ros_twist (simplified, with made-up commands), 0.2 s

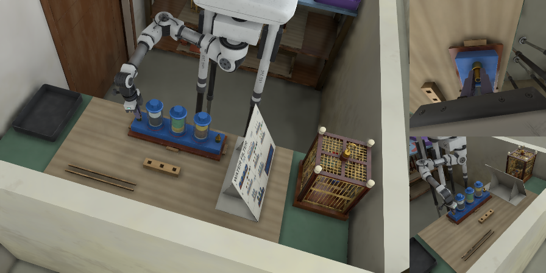R 514 -364 107, -3 21 -98, -98 -17 -1, 12. Base. Camera 1520 170 1446, -59 -12 -80, -28 96 7

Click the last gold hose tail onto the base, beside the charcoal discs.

twist: {linear: {x: 0.000, y: 0.000, z: 0.000}, angular: {x: 0.00, y: 0.03, z: -0.01}}
gripper: {position: 0.032}
cmd_vel: {linear: {x: 0.000, y: 0.000}, angular: {z: 0.00}}
